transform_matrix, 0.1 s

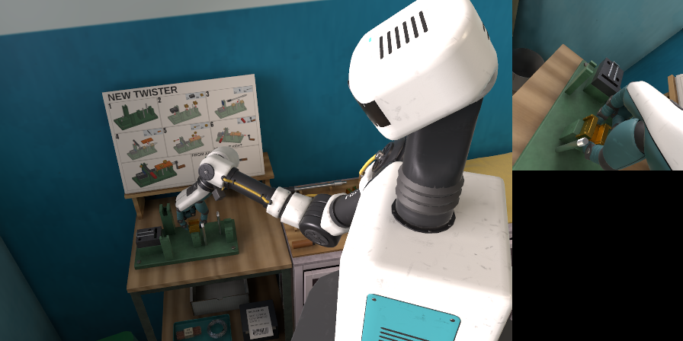R 559 -339 81, 0 0 -100, 87 49 0, 13, tips 15 27 124, 15 66 125, 7 45 63, -10 43 56, -22 42 51. Base. Camera 9 400 911, 34 -73 -59, -93 -37 -7
matrix: -0.491 0.871 0.005 0.559 0.871 0.491 -0.002 -0.339 -0.004 0.003 -1.000 0.081; gripper: 0.013; thumb: 0.015 0.027 0.124; index: 0.015 0.066 0.125; middle: 0.007 0.045 0.063; ring: -0.010 0.043 0.056; little: -0.022 0.042 0.051
base: 0.000 0.000 0.000

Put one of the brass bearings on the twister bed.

matrix: -0.490 0.871 0.004 0.559 0.871 0.490 -0.002 -0.339 -0.004 0.002 -1.000 0.077; gripper: 0.000; thumb: 0.016 0.044 0.119; index: 0.018 0.048 0.120; ring: -0.010 0.042 0.056
